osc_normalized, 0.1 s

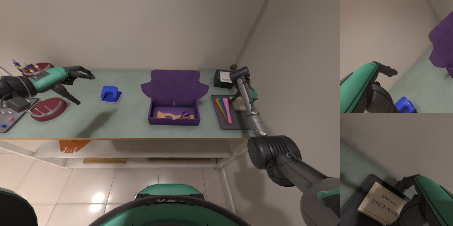R 587 -414 819, 4 -2 -100, 0 -100 2, 88, tips 15 -5 125, 24 98 126, 6 98 125, -10 40 66, -21 39 59. L 473 336 1011, 44 -24 -87, -77 39 -50, 96, tips 15 13 123, 23 -101 126, 6 -107 125, -10 -40 66, -22 -39 60. Base. Head 0 46. Camera 127 0 1303, 61 0 -79, 0 -100 0

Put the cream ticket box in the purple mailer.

[-0.002, 0.002, -0.022, 0.000, 0.000, 0.000, -0.85, 0.000, 0.000, 0.000, 0.000, 0.000, 0.000, 0.000, 0.000, 0.000, 0.000, 0.000, 0.000, 0.000, 0.000, 0.000, 0.000, 0.000, 0.000, 0.000, 0.000, 0.000, -1.00, 0.000, 0.000, 0.000, 0.000, 0.000, 0.000, 0.000, 0.000, 0.000, 0.000, 0.000, 0.000, 0.000, 0.000, 0.000, 0.000, 0.000, 0.000, 0.000, 0.000]
